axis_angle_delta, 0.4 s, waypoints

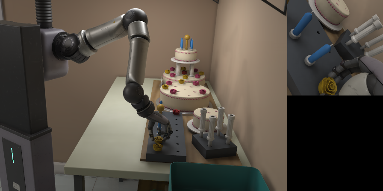R 48 -576 57, 0 0 -100, 67 -74 0, 28, tips 13 19 105, 20 60 105, 5 60 105, -9 34 55. Base. Camera -799 -1044 547, 80 51 -32, 54 -84 3

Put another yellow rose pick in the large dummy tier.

position: 0.0 0.0 -0.3; rotation: 0.77 0.22 0.60 0.1; gripper: 1.0; thumb: 0.2 1.8 -0.5; index: -0.1 -0.8 -0.2; middle: 0.0 -0.7 -0.2; ring: 0.0 0.0 -0.3
base: 0.0 0.0 0.0
